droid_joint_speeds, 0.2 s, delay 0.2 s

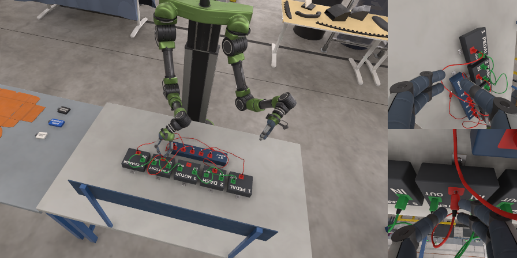R joints -27 29 81 122 87 114, 732 -48 88, 67 -2 -74, -11 99 -13, 15, tips 0 -16 146, 12 18 148, -12 14 147. L joints 46 29 109 64 -96 140, 556 485 222, 41 -23 -88, 79 -40 47, 23, tips 0 21 145, 12 -19 147, -12 -20 147. Torso joints 587. Base. Camera 1401 189 1203, -63 -7 -78, -21 97 8

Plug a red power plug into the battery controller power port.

[0.01, 0.00, 0.00, 0.00, 0.00, 0.00, 1.00, 0.000, 0.021, 0.000, 0.000, -0.013, 0.002, 0.000, -0.017, 0.002, 0.00, 0.00, 0.00, 0.00, 0.00, 0.00, 0.82, 0.000, 0.000, 0.000, 0.000, 0.000, 0.000, 0.000, 0.000, 0.000, 0.000, 0.000, 0.000, 0.00]
